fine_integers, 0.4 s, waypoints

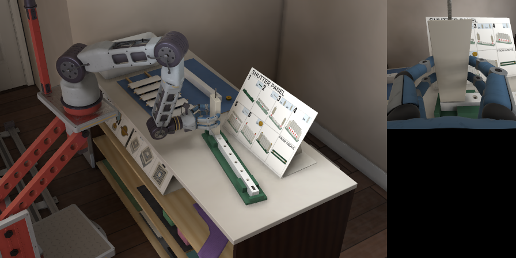R 656 -361 133, 94 -33 2, -33 -94 0, 55, tips 20 -35 146, 18 36 146, -18 36 146, -18 -35 146. Base. Camera -585 -1760 1404, 51 63 -58, 78 -63 0
65562,-36116,13287,20156,-3445,20655,5526,1980,-3541,14591,1842,3585,14612,-1842,3596,14610,-1842,-3525,14623,0,0,0

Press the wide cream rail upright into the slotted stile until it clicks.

65530,-35917,13991,20408,-3565,20495,3989,1865,-667,13696,1842,-533,13110,-1842,-531,13102,-1842,576,13122,1,-10,1
